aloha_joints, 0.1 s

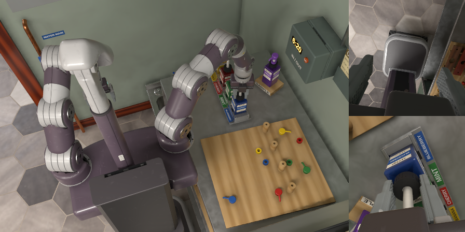R joints 59 37 29 86 0 28 141, 275 -542 158, 0 0 -100, 34 94 0, 37. L joints -22 30 17 105 0 28 22, 411 47 217, 0 0 -100, 0 -100 0, 94. Torso joints 823. Base. Camera -597 -76 1511, 54 -10 -84, -29 -95 -8
[-0.382, 0.531, 0.298, 1.832, 0.000, 0.482, 0.381, 1.00, 1.025, 0.641, 0.514, 1.501, 0.000, 0.485, 2.463, 0.39, 0.823, 0.000, 0.000, 0.000]

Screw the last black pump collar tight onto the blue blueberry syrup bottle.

[-0.381, 0.531, 0.298, 1.831, 0.001, 0.482, 0.381, 1.00, 1.025, 0.641, 0.515, 1.501, 0.000, 0.486, 2.631, 0.33, 0.823, 0.000, 0.000, 0.000]
